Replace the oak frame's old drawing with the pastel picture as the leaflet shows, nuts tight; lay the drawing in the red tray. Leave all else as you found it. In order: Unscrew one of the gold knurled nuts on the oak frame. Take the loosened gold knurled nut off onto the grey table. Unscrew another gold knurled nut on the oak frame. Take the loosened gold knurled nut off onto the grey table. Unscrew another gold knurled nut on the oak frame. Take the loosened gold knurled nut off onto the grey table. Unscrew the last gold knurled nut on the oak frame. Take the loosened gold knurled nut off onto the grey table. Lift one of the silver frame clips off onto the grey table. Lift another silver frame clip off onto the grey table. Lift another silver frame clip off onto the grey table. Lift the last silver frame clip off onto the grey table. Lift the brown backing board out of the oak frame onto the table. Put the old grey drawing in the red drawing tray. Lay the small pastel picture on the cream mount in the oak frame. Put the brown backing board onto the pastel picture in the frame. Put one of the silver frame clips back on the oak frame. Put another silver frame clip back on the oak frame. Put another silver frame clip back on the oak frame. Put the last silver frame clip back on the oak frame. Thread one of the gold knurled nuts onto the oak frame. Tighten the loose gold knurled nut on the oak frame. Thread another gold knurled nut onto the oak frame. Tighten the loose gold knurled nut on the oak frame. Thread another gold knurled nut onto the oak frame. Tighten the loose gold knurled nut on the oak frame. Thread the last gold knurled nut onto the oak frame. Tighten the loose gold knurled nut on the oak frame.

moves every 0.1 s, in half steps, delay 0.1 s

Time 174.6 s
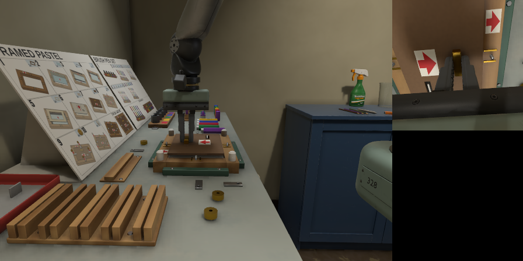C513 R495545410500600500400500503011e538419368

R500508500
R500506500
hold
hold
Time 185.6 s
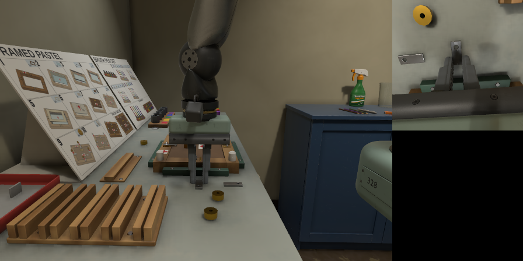C513 R503554369500600500400500502013e536413351

R501442506
R499436519
R496452545
R494476571
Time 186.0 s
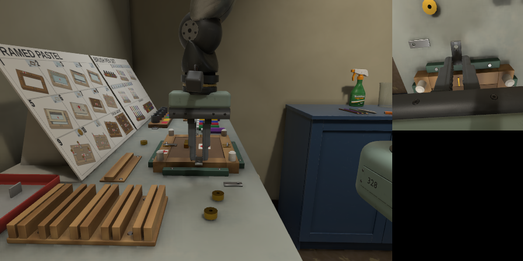C513 R503542372499600500400499502013e545407348

R494494580
R496506574
R496518549
R499524523
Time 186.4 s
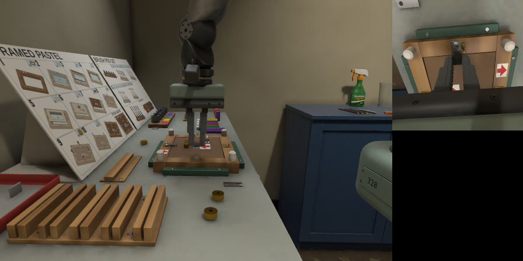C513 R502541388500600499400500502013e545409355

R499518507
hold
hold
hold
R499504498
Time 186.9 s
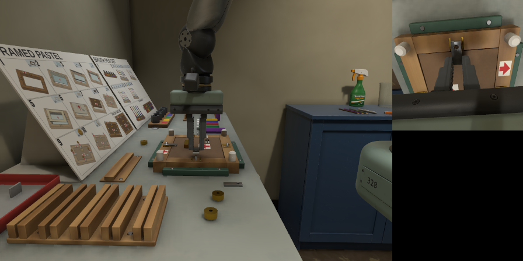C513 R502544390500600500400500502013e542411358

R499510498
R500514500
R500512500
R500510500
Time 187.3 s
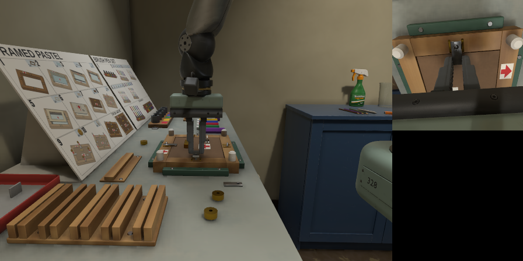C513 R501546389500600500400500502013e541412358

R500510500
hold
hold
hold
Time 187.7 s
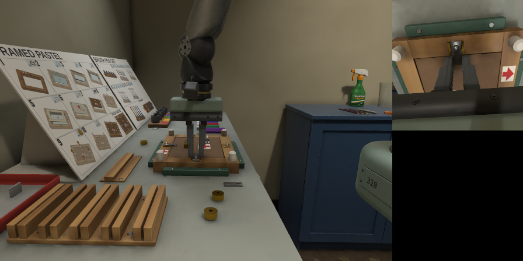C513 R501548389500600500400500502013e540413359

R500500500500500500511
hold
hold
hold
R502490499
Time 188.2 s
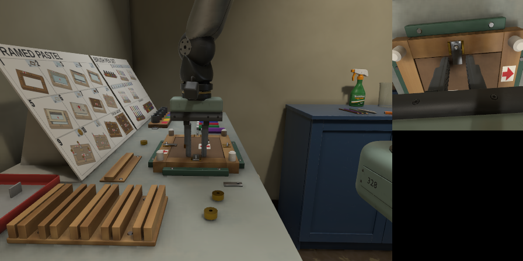C513 R501548389500600500400500502024e540413359

R502474499500498500500
R503464494500486500500
R508464485500470500503
R516476471500448500500
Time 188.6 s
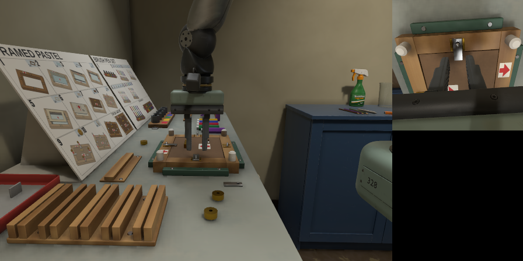C513 R502543389500600500400500497024e544410357

R525490457500422500500
R529498448500406500500
R530500446502400499500
R530500446500398500500
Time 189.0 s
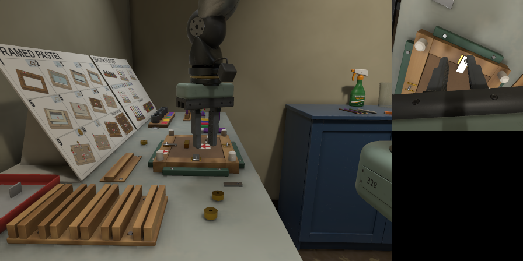C513 R507540380500600500417500445027e551406355

R530500446499398498500
R528506454499412498500
R522516464500432500500
R515526476500456500500
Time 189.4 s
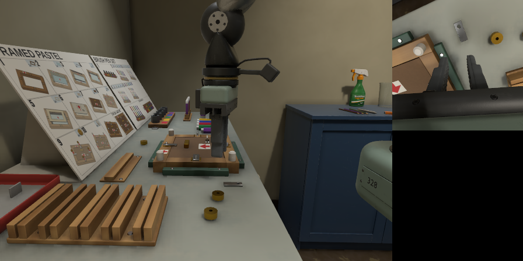C513 R513540368500600500477500403027e556403354

R507534487499480498500
R502530495500492500500
R500514500
hold
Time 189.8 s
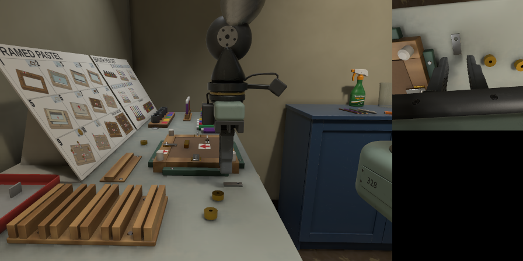C513 R515547365500600500499500400027e552405356

hold
R500510500
R500522500500502500500
R501530502
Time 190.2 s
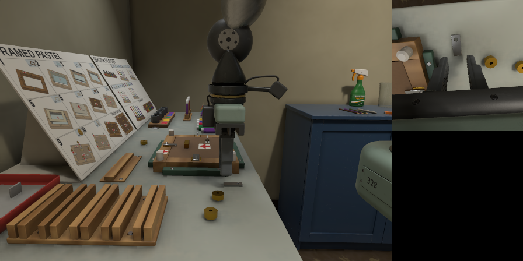C513 R515548365500600500498500400027e551406357

R501530502500502500500
R502522499
R500512500
hold
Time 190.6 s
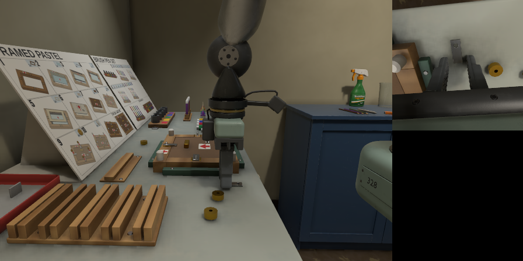C513 R515554365500600500497500400027e545410358

hold
R500500500500500500473
hold
hold
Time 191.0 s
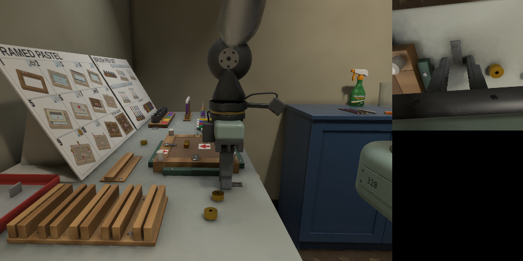C513 R516554365500600500497500400013e544410358

hold
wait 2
R500484500
R500464500
R501444506
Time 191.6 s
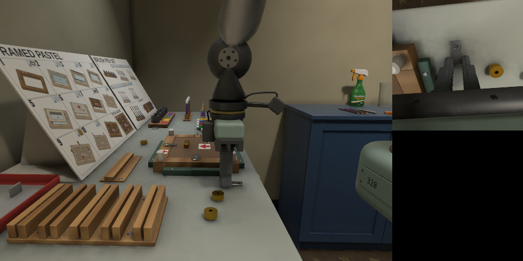C513 R515553365500600500497500400013e546409358

R499436516
R501450540
R499474566
R497492590
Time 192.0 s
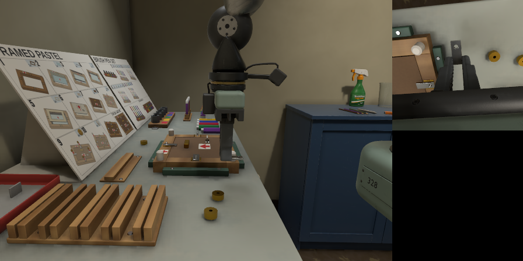C513 R516541370500600500497500400013e557403356

R500498604
R499500611e509520561
R500502608
R500504595500498500500
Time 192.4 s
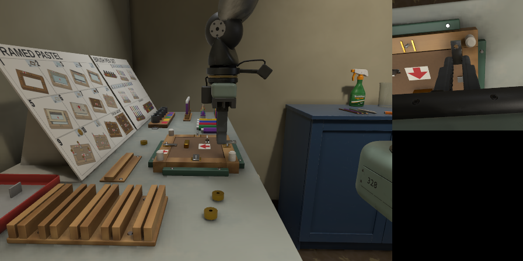C513 R515540392500600500497500400013e560406367

R500508574
R499516546
R499524519
R500516504
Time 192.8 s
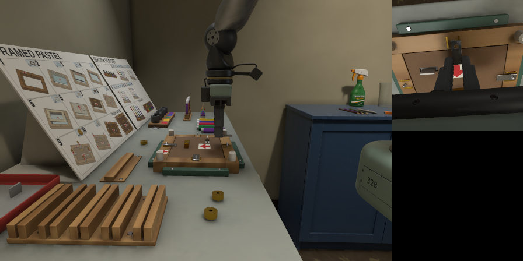C513 R515542408500600499498499400013e560411377

R499504503
R500500500
hold
hold
R500506500
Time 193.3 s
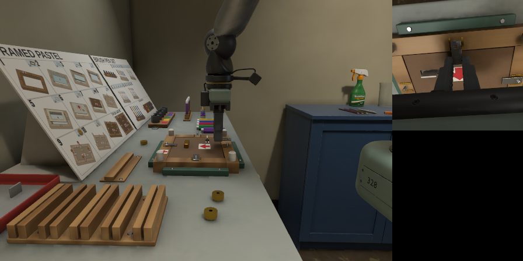C513 R515544409500600500498500400013e559412378

R500510500
R500512500
R500512500
R500512500
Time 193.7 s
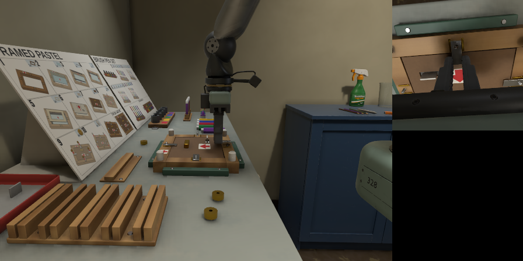C513 R515546409500600500498500400013e558413379

R500510500
R499506498
hold
R500500500
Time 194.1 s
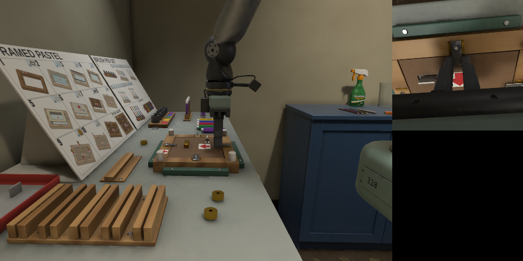C513 R515548409500600500498500400013e557414380

hold
R500500500500502500511
hold
R500498500500500500500
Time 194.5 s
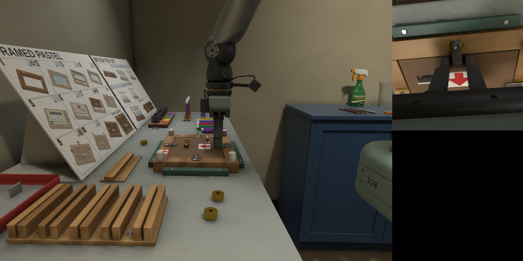C513 R515548409500600500497500400024e557414380

R501482502500498500500
R499466507500494500500
R497462520500480500500
R494468537500460500503
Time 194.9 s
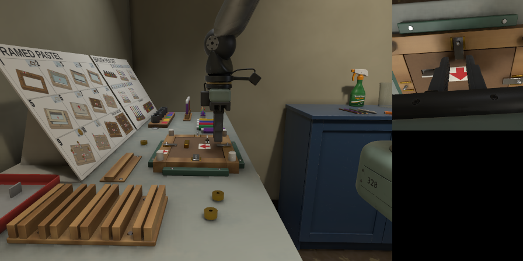C513 R515543410500600500502500400024e559412379

R490482562500434500500
R486496582500414500500
R484502594500400500500
R484500599500394500500
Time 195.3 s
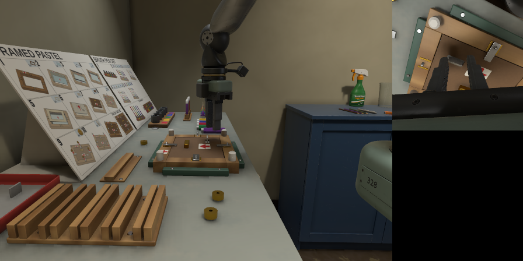C513 R513540425500600500554500416027e564415386

R484500599500396500500
R486504593501402502500
R488512572501422502500
R490520550500444500500
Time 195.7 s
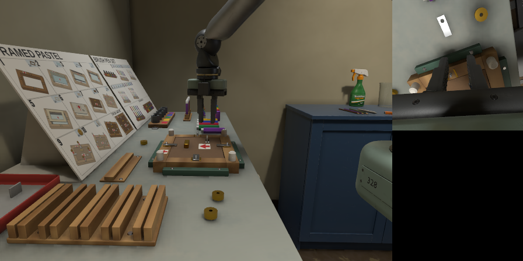C513 R509540446500600500597500477027e569428402

R492530529500468500500
R498536513501488502500
R499522503503496501500
R500506500
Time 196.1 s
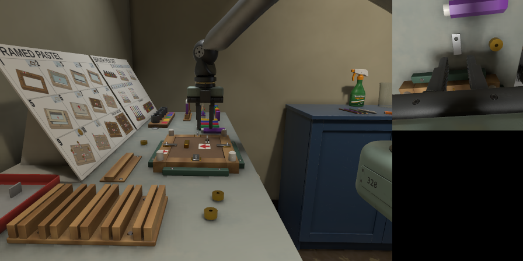C513 R508547452500600499600500498027e569436408

hold
hold
R500510500
R500522500
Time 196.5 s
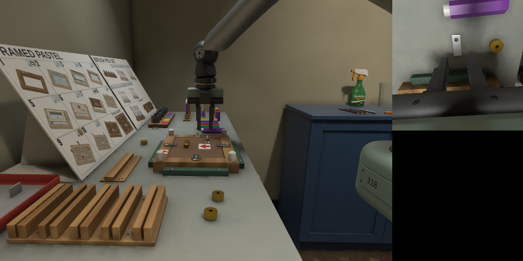C513 R508547452500600500600500498027e569436408

R500530500500502500500
R500530500
R500524500
R501512502
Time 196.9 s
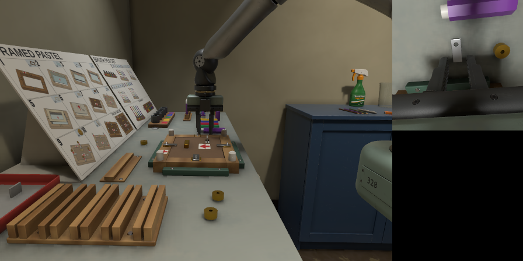C513 R508553452500600500600500497027e567440410

R500504500
R500502500
hold
R500500500500500500473
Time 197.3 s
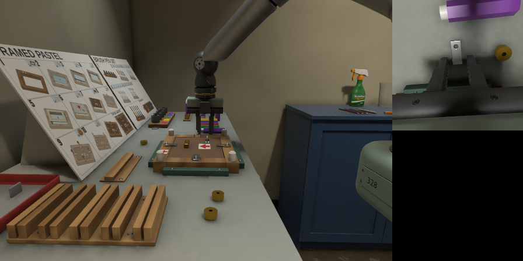C513 R508554452500600500600500497027e567440410

hold
hold
hold
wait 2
R500480500
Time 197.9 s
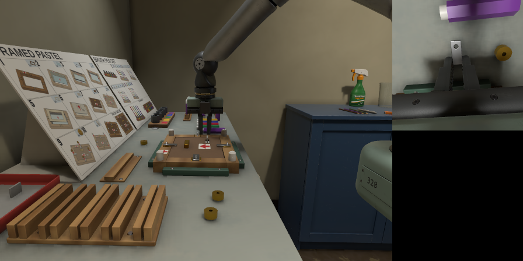C513 R508554452500600500600500497013e567440410

R500460500
R498440492e518470486
R495436478e517464480
R487452450e502460470
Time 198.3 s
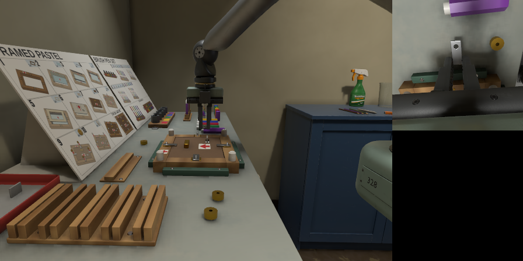C513 R508544450500600501600500497013e569436408

R479478425e491462466
R478496415e483468468
R481504420497498499500e482476474
R486516447
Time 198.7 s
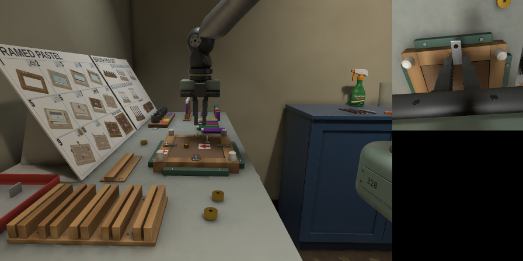C513 R504540434500600501600500497013e568428401

R492526477
R498520492
hold
hold
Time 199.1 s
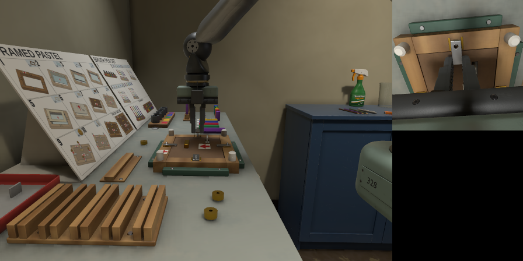C513 R502544429500600499600500498013e565427400

hold
R501504502
R498510501
R498514501
R500514500
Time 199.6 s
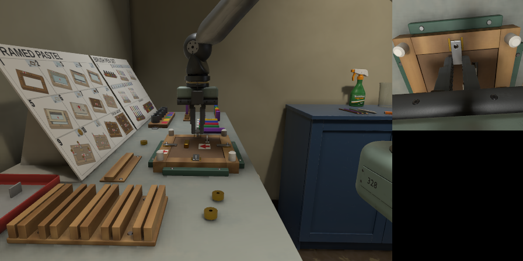C513 R502545429500600499600500498013e565428400

R500512500
R500510500
hold
hold
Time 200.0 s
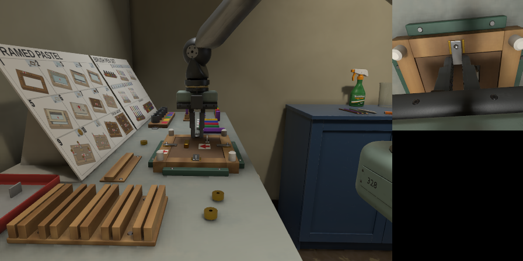C513 R502548429500600499600500498013e564429401

hold
R501500502501500502511
hold
hold
hold
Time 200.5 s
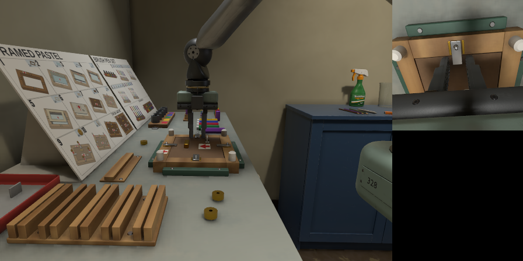C513 R502548429500600500600500498024e564429401

R500492500499502498500
R503474501
R506464508500510500509
R519464519500526500500
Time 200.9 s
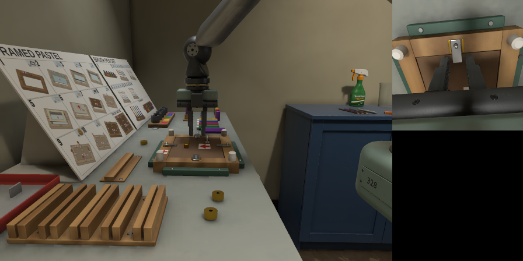C513 R502545429500600500600500497024e565428400

R534474539500548500500
R551490559500570500500
R561498574500586500500
R565500577500592500500
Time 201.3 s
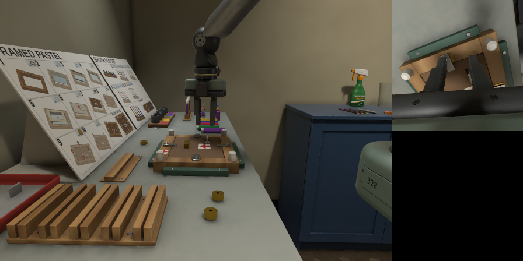C513 R510540438500600500593500462033e568425398

R558506567500582500500
R545516551500560500500
R528526533502538499500
R513534516502518499500
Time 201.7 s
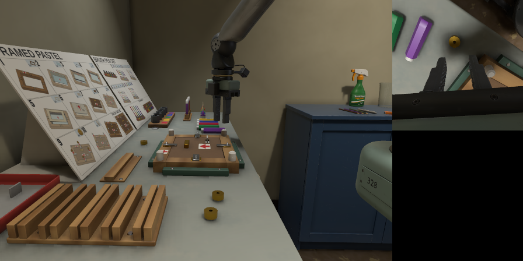C513 R522541452500600499555500416033e570426401

R505530504500506500500
hold
hold
hold
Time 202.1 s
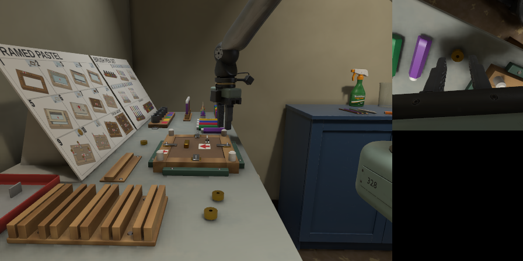C513 R524547454500600500547500412033e569429403

hold
R500510500
R500522500
R498530501
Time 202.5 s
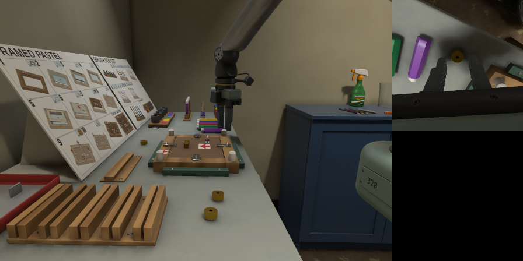C513 R524548454500600500547500412033e569429403

R500530500
R500524500
R500514500
hold
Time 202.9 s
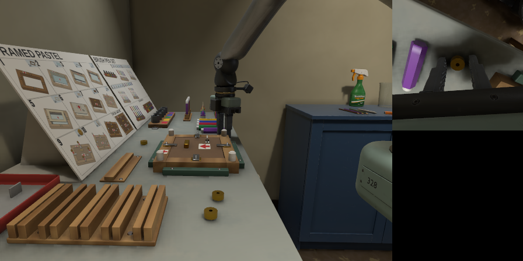C513 R524554454500600500547500412033e568433405

hold
R500500500500500500467
hold
hold
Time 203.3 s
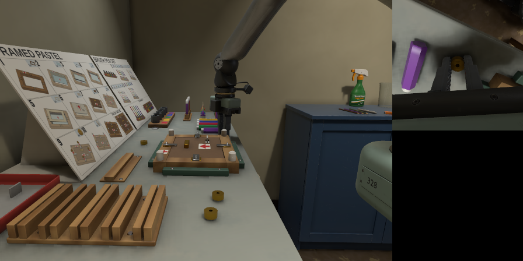C513 R524554454500600500547500412018e568433405

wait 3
R500490500500486500500e513496502
R500476500500468500500e521492501
R500456500500442500500e529484496
R495442496500418500500e535480493
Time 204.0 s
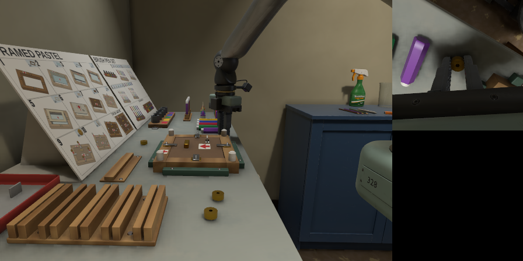C513 R524552454500600500557500418018e570432406

R486446487500404500500e531484495
R474460475500398500500e523490497
R458478463500396500500e510500502
R446492454500396500500
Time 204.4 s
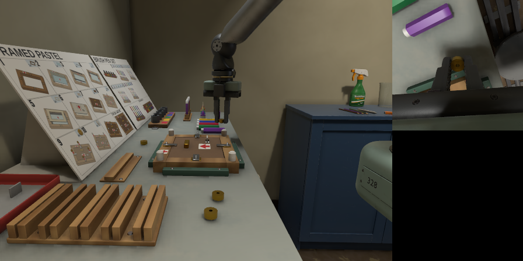C513 R521541451500600500597500475018e577429404

R442500449500394500500
R444502448500396500500
R449504454498404501500
R458508463498414501500
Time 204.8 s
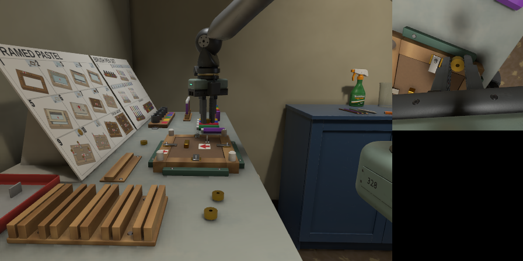C513 R509540441500600500585500553018e575431406

R475514479500436500500
R489518492500460500500
R496512497498480501500
hold
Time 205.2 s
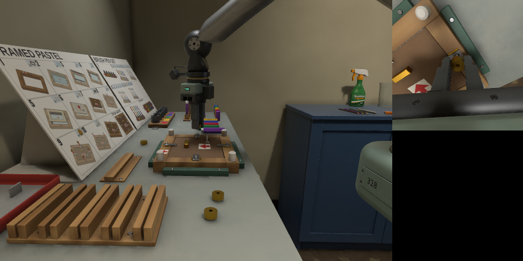C513 R502543435500600500548500588018e573435408

hold
hold
R500504500
R500510500
